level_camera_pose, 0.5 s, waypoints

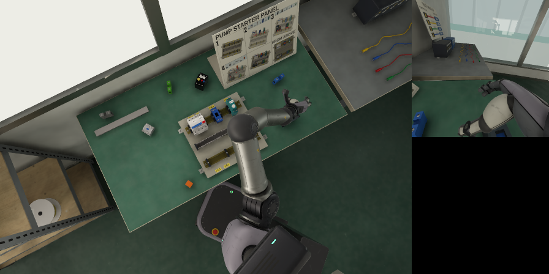R 404 1065 351, 4 77 64, 100 2 -8, 71, tips 12 -3 105, 20 81 106, 5 81 105, -8 34 55. Base. Camera 1204, 0 99 16, 100 0 0
R601766338504577564600502492071t500500500i500500500m500500500r500500500 B500500500

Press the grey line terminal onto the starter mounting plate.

R601766338504577564600501492071 B551522626
